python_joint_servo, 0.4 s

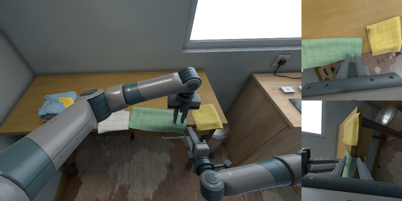R joints 36 47 -102 136 -40 -94 7, 462 -204 858, 92 0 -40, -40 0 -92, 44. L joints 64 -5 -78 85 62 -100 79, 523 -160 887, 1 0 -100, -9 -100 0, 24. Torso joints 766. Base. Head -3 49. Camera 133 -7 1489, 66 -3 -75, -5 -100 0
right.servo_j([0.622, 0.828, -1.785, 2.379, -0.692, -1.644, 0.127])
right.gripper.move(0.044)
left.servo_j([1.113, -0.085, -1.358, 1.477, 1.075, -1.749, 1.372])
left.gripper.move(0.024)
torso.move(0.766)
base.move(0.000, 0.000, 0.000)
head.move(-0.050, 0.851)

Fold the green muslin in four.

right.servo_j([0.697, 0.855, -1.737, 2.426, -0.513, -1.621, 0.098])
left.servo_j([1.138, -0.011, -1.353, 1.562, 1.117, -1.770, 1.255])
left.gripper.move(0.027)
